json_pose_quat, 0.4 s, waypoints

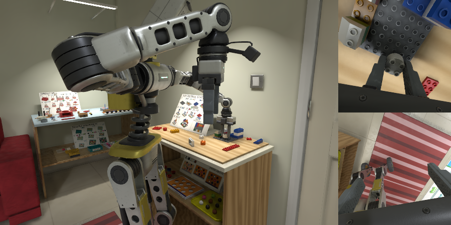R 349 -330 350, 0 0 -100, 0 -100 0, 110. L 351 493 58, -1 0 -100, 92 -38 0, 30. Base. Camera 402 -811 442, -31 93 -18, 95 31 -2
{"right": {"position": [0.349, -0.330, 0.350], "rotation": [0.000, -1.000, 0.000, 0.000], "gripper": 0.110}, "left": {"position": [0.351, 0.493, 0.058], "rotation": [0.000, -0.831, -0.556, 0.004], "gripper": 0.030}, "base": [0.000, 0.000, 0.000]}

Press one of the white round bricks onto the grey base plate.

{"right": {"position": [0.349, -0.331, 0.350]}, "left": {"position": [0.354, 0.494, 0.048], "rotation": [-0.002, -0.824, -0.566, 0.000], "gripper": 0.020}}
